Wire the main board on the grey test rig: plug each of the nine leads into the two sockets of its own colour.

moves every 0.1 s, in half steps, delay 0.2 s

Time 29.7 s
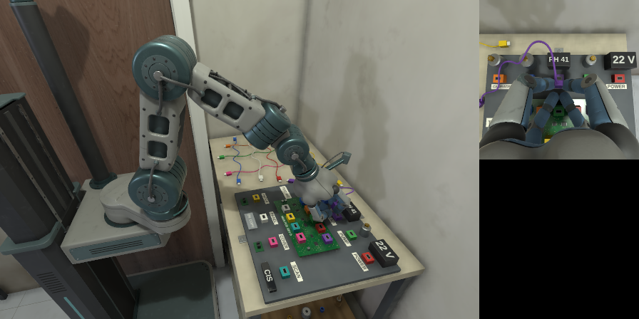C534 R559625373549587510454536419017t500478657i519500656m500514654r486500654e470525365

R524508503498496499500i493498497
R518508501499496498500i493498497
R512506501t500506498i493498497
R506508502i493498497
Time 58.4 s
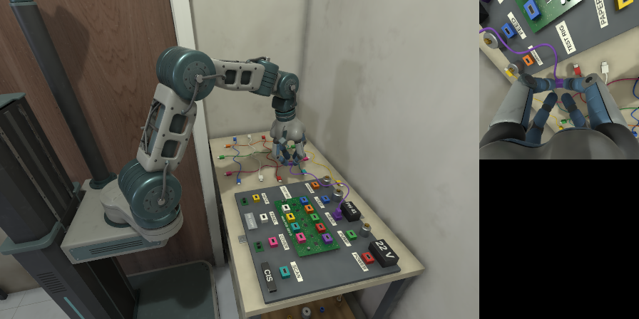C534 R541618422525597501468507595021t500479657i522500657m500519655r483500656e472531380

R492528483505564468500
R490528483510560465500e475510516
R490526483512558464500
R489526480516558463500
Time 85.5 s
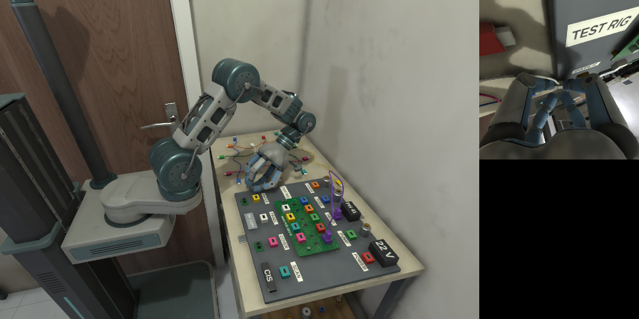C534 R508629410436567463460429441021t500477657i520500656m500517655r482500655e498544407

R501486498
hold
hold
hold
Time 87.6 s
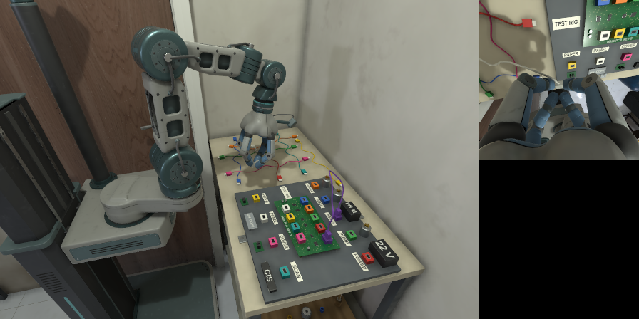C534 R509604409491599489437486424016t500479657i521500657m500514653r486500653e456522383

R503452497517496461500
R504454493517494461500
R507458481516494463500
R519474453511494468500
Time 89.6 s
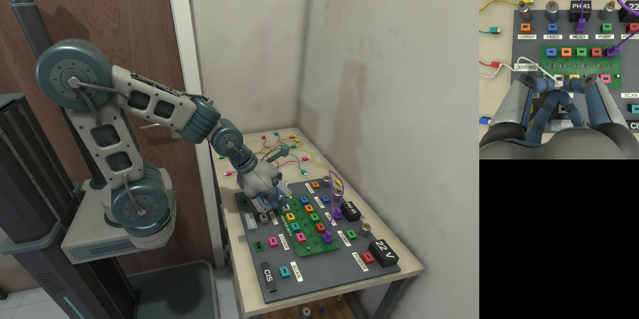C534 R523622379549587510454535419014t500479657i520500656m500512653r487500653e437523352

hold
hold
R509504505500504500500
R519508507500506500500
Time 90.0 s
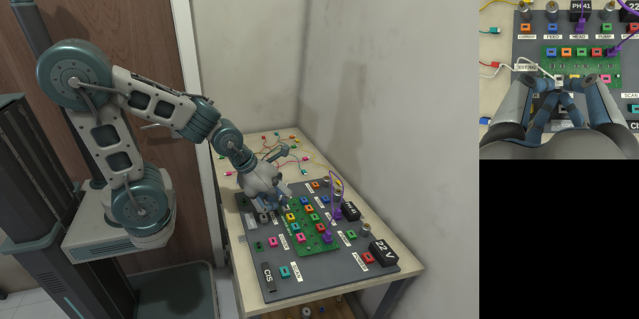C534 R524622379549587510454535419016t500479657i520500657m500514653r486500654e437523352

R523510506498506501500
R520508503498506501500
R512506503
R506508502500502500500e515500498
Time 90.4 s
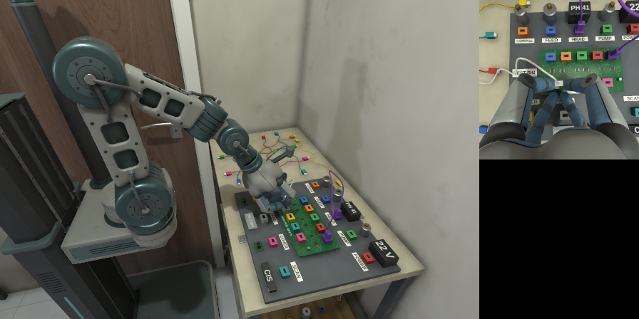C534 R528624381549587507450534421016t500479657i520500657m500514653r486500654e443522355

R502508501
R500506500
R501506502
R500506500
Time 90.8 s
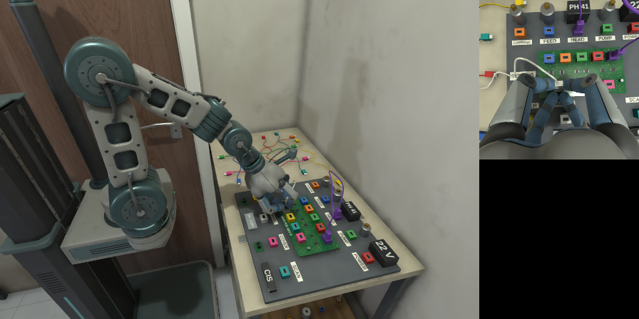C534 R528625381549587506449534421016t500479657i520500657m500514653r486500654e445522355

R498506499
R500506500
hold
hold
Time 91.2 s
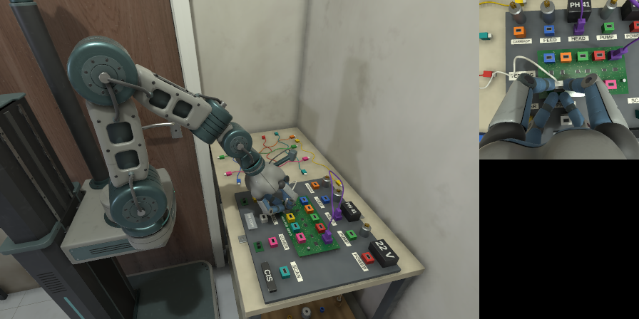C534 R528627381549587507449534421016t500479656i520500657m500514653r486500654e446522356

hold
R500502500
hold
R500504500
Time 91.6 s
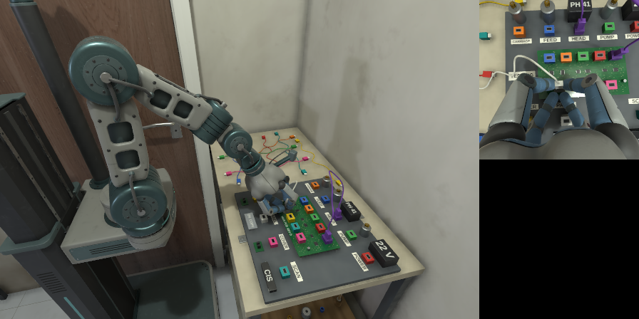C534 R528627381549587507449534421016t500479656i520500657m500514653r486500654e446523356

Rt500506498i492501496m500498499r502500499
Rt500507497i490501495m500496498r504500498
Rt500508496i488501494m500494497r506500497
Rt500510496i486501494m500494497r506500497
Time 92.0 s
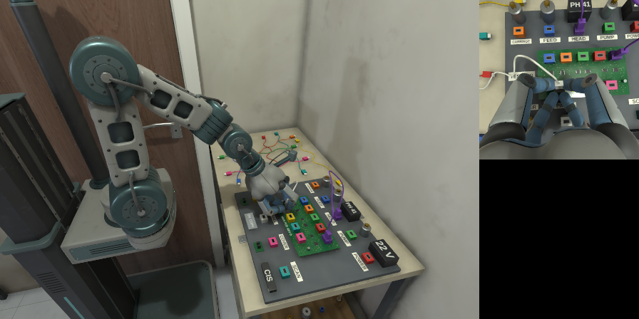C534 R529627381549587507449535421014t500479656i520500656m500513653r487500653e447523356

Rt500511495i484501492m500492496r508500496
R498504499m500493496
hold
hold
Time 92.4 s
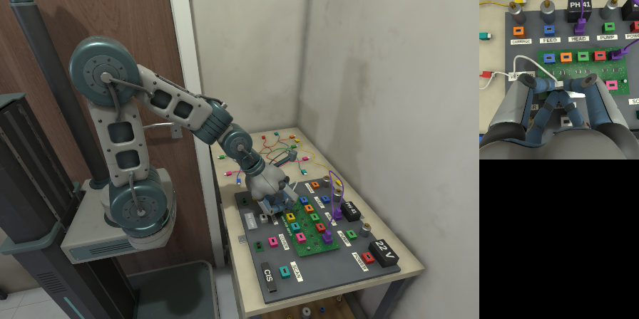C534 R529627381549587507449535421011t500480656i519500656m500510652r490500652e447523356

Rt500513494i481501490m500491495r509500494
R496504499500496500500t500514493m500490494r510500493
R494504498500494500500i480501489r510500494
R492504498
R494504498499496502500
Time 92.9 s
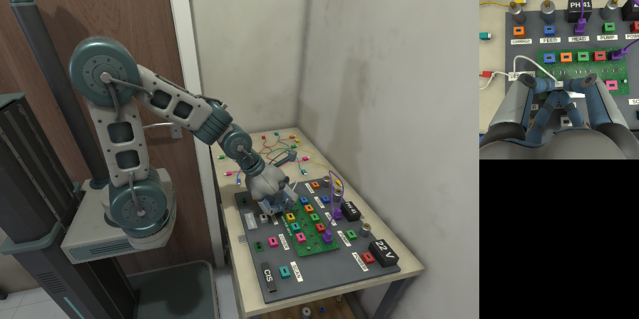C534 R528627381550587508451535420010t500480656i519500656m500509652r490500652e446523356

R494504498
Re500504492
hold
hold
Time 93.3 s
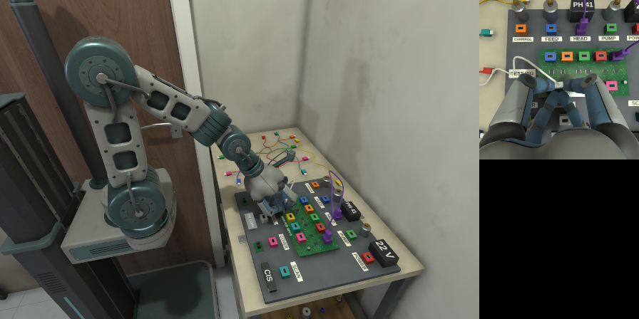C534 R528627381549587509453535419010t500480656i519500656m500509651r490500652e446523355

hold
hold
hold
hold
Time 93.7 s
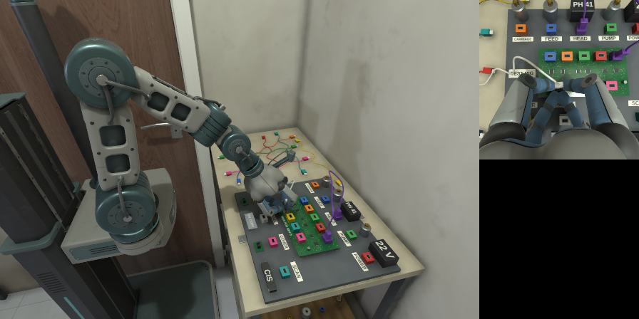C534 R528627381549587508453535419010t500480656i519500656m500509651r490500652e445523354

R494506498499508502500
R494506500499514502500
R493506502499516502500
R495508503499514502500
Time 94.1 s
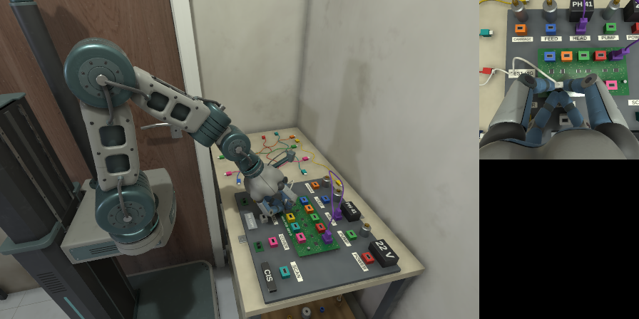C534 R528627381550586507450535421010t500480656i519500656m500509651r490500652e446523355

R495508503499504502500
R493510502499494502500
R494510498499490504500
R495510496499490504500
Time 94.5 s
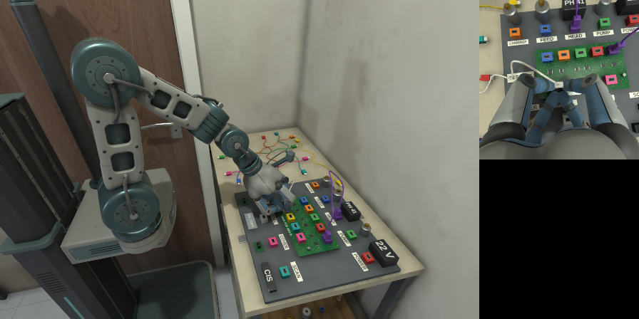C534 R527627381551586504446535424010t500480656i519500656m500509651r490500652e446523356

R496510499501498502500
R496510499501504502500
R496510501499506504500
hold
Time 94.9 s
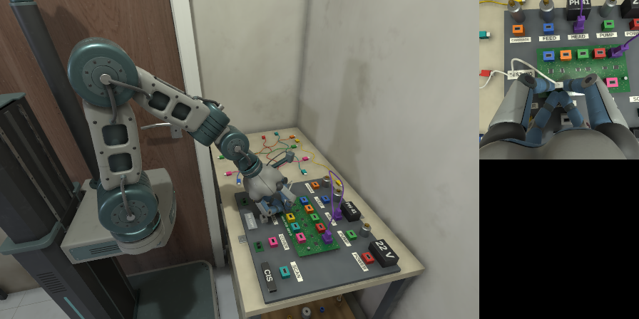C534 R527628381551586506448536422010t500480656i519500656m500509651r490500652e446523355

hold
R494510498t500516492i476501487m500487492r513500492
R494512498t500518490i473501483m500484489r516500489
R494516498i473501483r517500489
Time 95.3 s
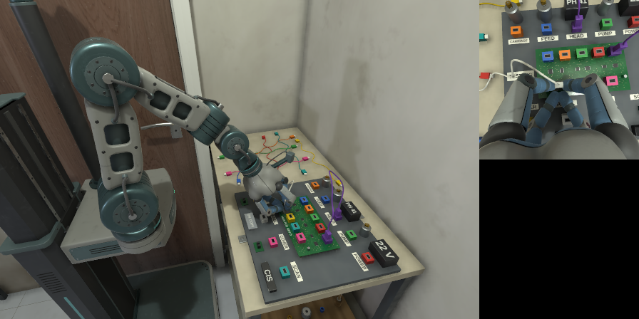C534 R527628381550586505447535423010t500480656i519500656m500509651r490500652e446523356

R494518498t500518490i473501483m500484489e504506499
R494518498i473501484e504508501
R494518498e508506502
Re506502502
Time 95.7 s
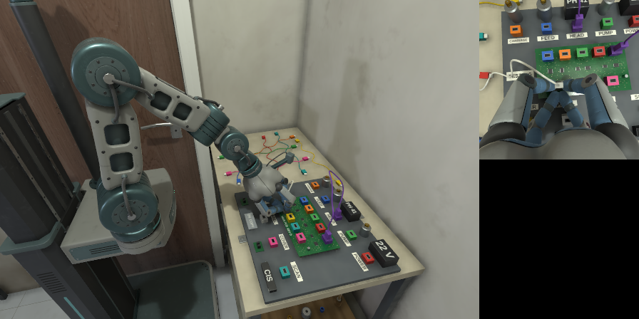C534 R527629381551586505447535423009t500480655i519500656m500509651r491500651e447524356

hold
hold
R495508496499492504500t500517491i474501484m500485490r515500490
R497502497499486504500t500516492i475501486m500486491r514500491
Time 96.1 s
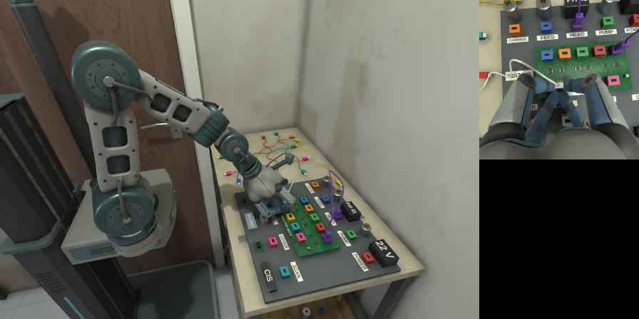C534 R527629381551586505447536423009t500481655i519500656m500509651r491500651e446524355

R497500497499488504500i476501486m500487491
R496498499
R498496501499508502500t500516492i478501487m500488492r513500492
R497494503500520500500
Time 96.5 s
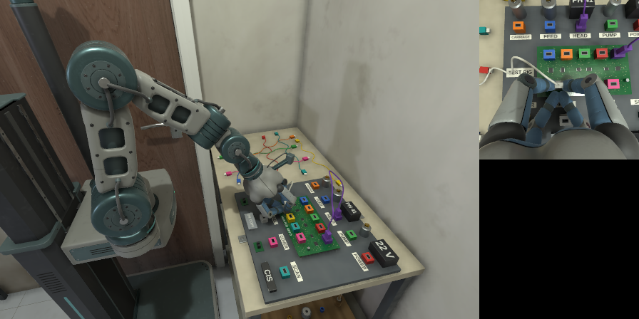C534 R527629380549587508452535420010t500480656i519500655m500509651r490500651e446524354

R497494503500520500500i478501487r512500492
R498494501500514500500i478501487
R498494499500500500500t500515492i477501487m500488493
R497494497500490500500i477501487
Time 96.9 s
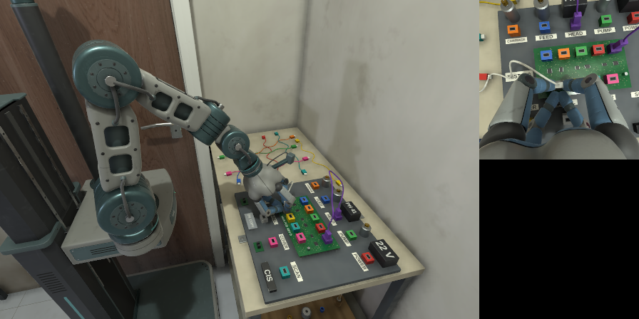C534 R527629381549587502443534425009t500480656i520500656m500509651r490500652e447524356

hold
hold
hold
R498502499500496500500
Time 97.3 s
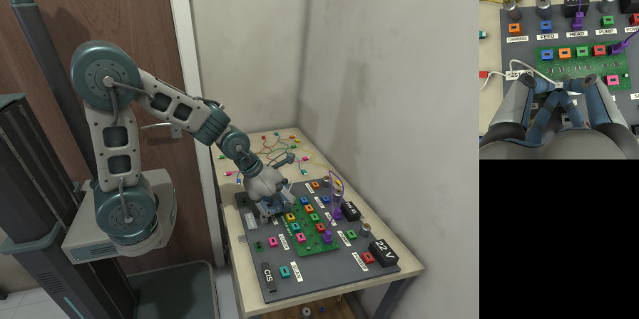C534 R527628381549587504446534423010t500480656i519500656m500509651r490500652e446524355

R498510499500494500500
R497512497500494500500
R496516499500494500500
hold
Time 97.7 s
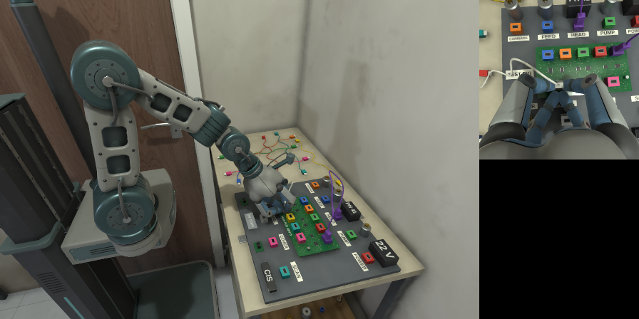C534 R527629381550587506449535421010t500480656i519500656m500509651r490500652e446524355

R496514499501500504500
R498508499
R496502499t500511495i483501491m500491495r509500495
Rt500504498i494500497m500497498r503500498
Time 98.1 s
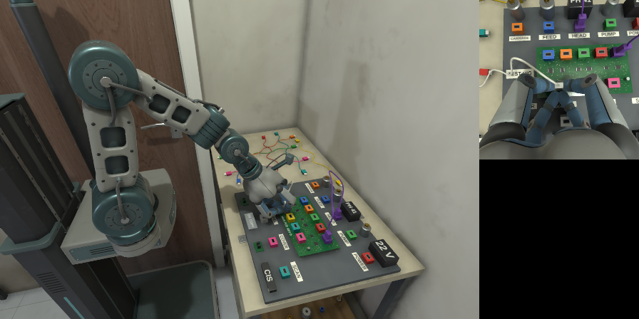C534 R527629380550586507450536421010t500480656i519500656m500509651r490500652e446524355

Rt500499500i501500500m500501500r499500500
Rt500498500i502500500m500502500r498500500
hold
R500502500
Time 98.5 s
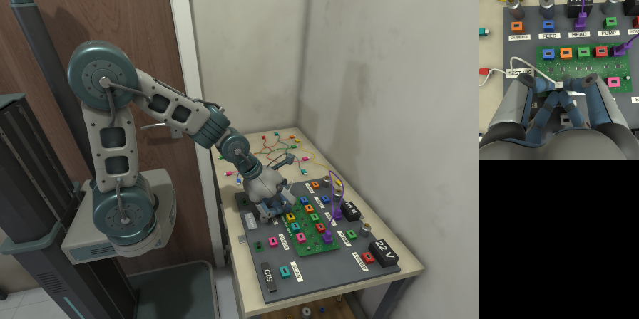C534 R527629380549587507450535421014t500478656i522500656m500511652r488500652e446524355

R500498500
R494482498
R486464498t500499500i501500500m500502500r498500500
R476452496498498499500t500498499i501500499
R473450499496492501500m500503500r497500500
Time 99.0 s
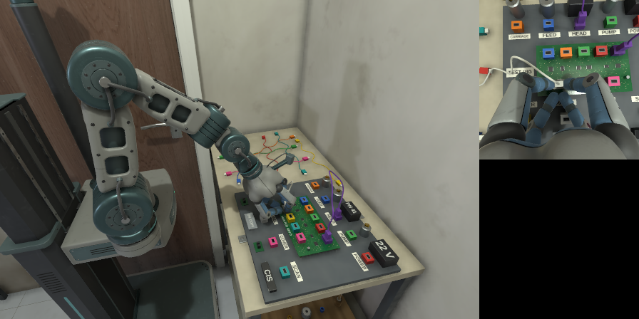C534 R526627380549587507449535421016t500477656i522500656m500512652r487500652e443523353

R483458510482464503500t500498501i503500501m500509503r492500503
R494468521469432506500t500498502m500511504r490500504
R503474528465414507500i503500502m500510504r490500504
R507474529465410505500t500499501i503500501m500507503
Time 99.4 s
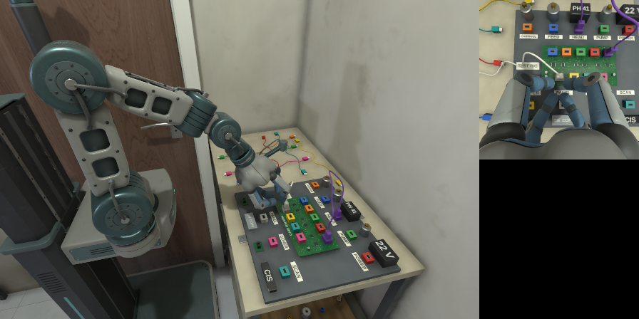C534 R522617381547588508464527411024t500475656i524500656m500517653r482500654e436523350

R508474531468408504500m500505502r496500502
R509474534470406502500t500499500
R511478536473406501500r498500501
R510484538473406499500
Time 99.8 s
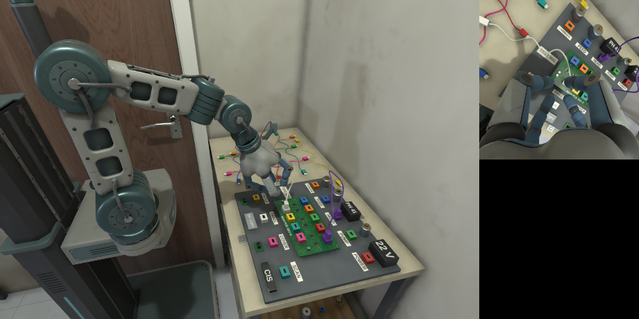C534 R522612388537592513528503404034t500473657i527500657m500526657r474500657e439523351

R512492541476406497500
R511496542480404497500
R511498544483404495500
R511498544485404494500
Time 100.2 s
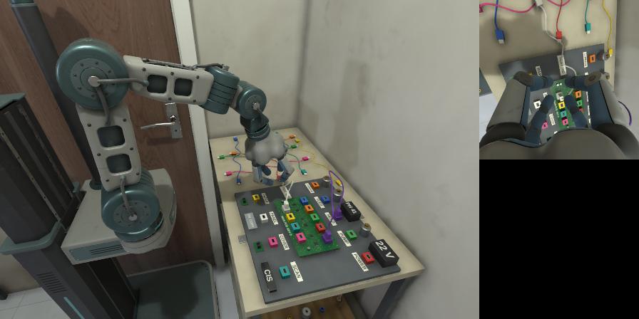C534 R524609397526595519587486452035t500473657i527500657m500527657r473500658e446523355

R509498548488404492500
R508498548490404491500
R505498551492404490500e543514516
R505498551495404488500
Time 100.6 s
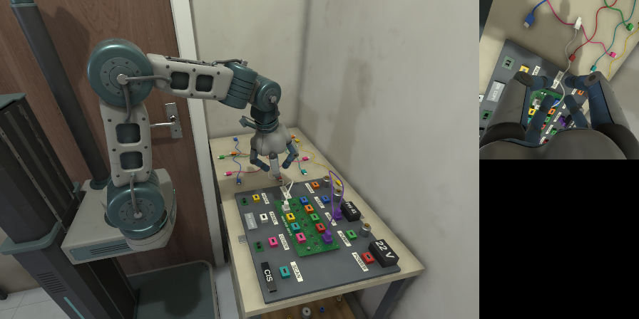C534 R526609406516596524597480512035t500472657i527500657m500527657r473500658e455524360

R501500550497404487500
R500500554500404485500
R498498553502404484500
R494498550505404483500
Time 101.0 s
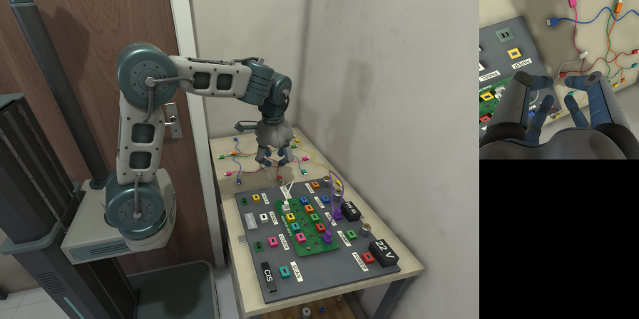C534 R526608417506596529564474572035t500472657i527500657m500527657r473500658e464527364

R492508550507404481500
R492520550512406480500
R491532547514406481500e541530518
R490542545514406479500
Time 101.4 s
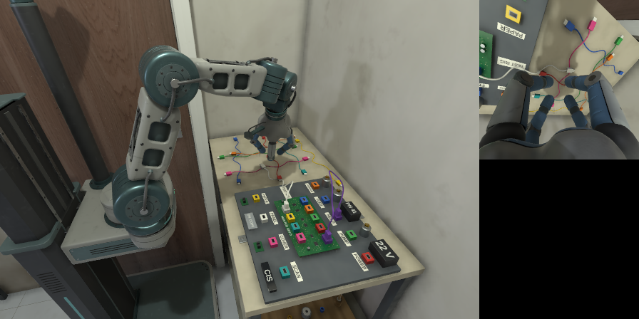C534 R524609428496594534499466594035t500473657i527500657m500527657r473500658e472530369

R486548542517408476500
R488546542521408475500
R488546536523410475500
R491542533523418475500
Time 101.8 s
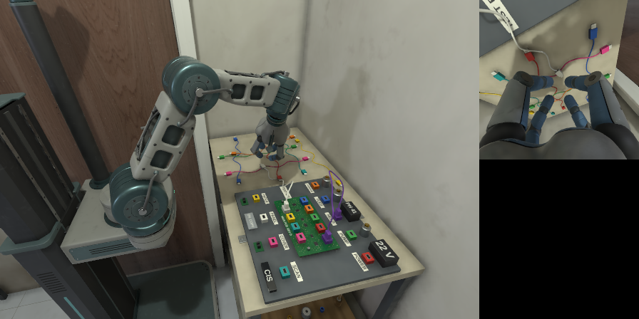C534 R521618437486591538436462567036t500472657i527500657m500527657r473500658e480537373

R492528521515448483500
R496510507506480493500
hold
hold
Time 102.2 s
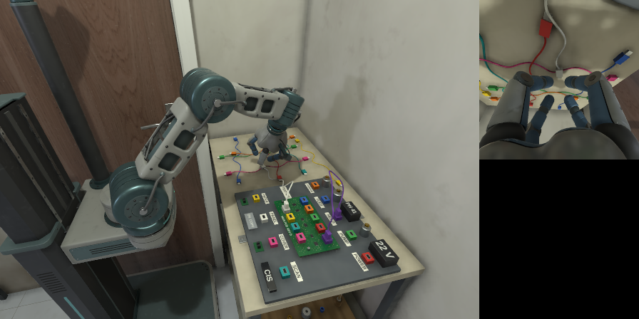C534 R519625443479588541409467523036t500472657i527500657m500527657r473500658e484542376

hold
hold
R501504498511502505500
R501510498524502511500
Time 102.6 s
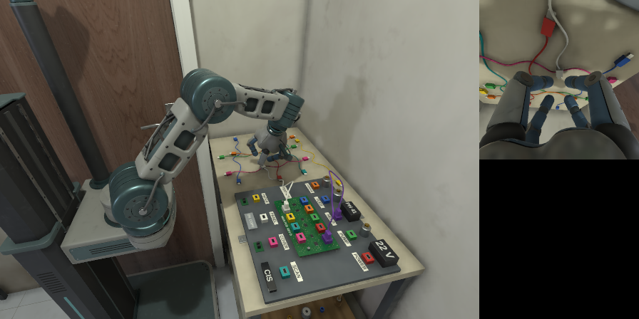C534 R519625443479588542409467523036t500472657i527500657m500527657r473500658e484542376

R502514494529500514500
R501514496529500514500
R501514498525500513500
R501516496522502510500
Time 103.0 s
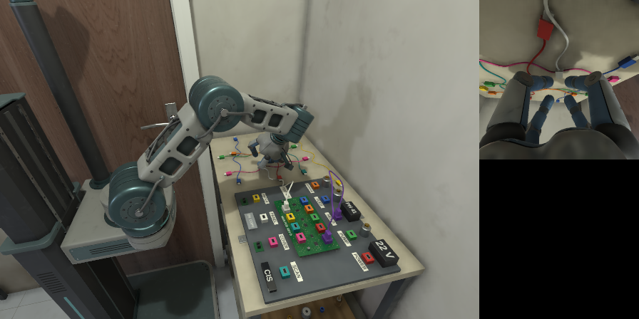C534 R519627443471575559413454516036t500472657i527500657m500527657r473500658e490547371

R501520498513500506500
R500522500t500505500i495500500m500495500r505500500
R500516500
R500508500t500505500i495500500r505500500
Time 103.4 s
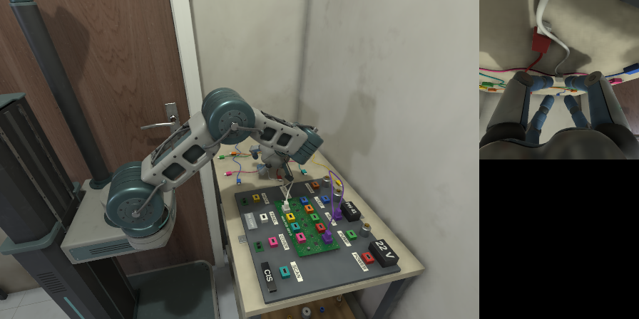C534 R519631443468570564415449512034t500473657i527500657m500527657r473500658e495552370

R500504500t500501500i499500500m500499500
R500504500t500503499i495500498m500495498r505500498
R500504500
Rt500503499r504500498
